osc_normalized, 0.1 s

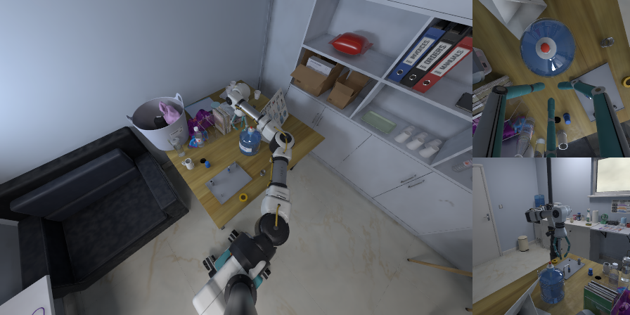R 603 -609 284, 0 0 -100, -48 88 -1, 31, tips 0 -21 199, 19 11 200, -19 11 199. Base. Head -43 57. Camera 56 -60 1121, 39 -36 -85, -68 -73 0

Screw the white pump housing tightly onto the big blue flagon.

[0.063, 0.155, -0.041, -0.003, 0.001, -0.159, 0.55, 0.000, -0.013, 0.000, 0.007, 0.005, 0.000, -0.007, 0.005, 0.000, 0.000, 0.000, 0.000, 0.000, 0.000]
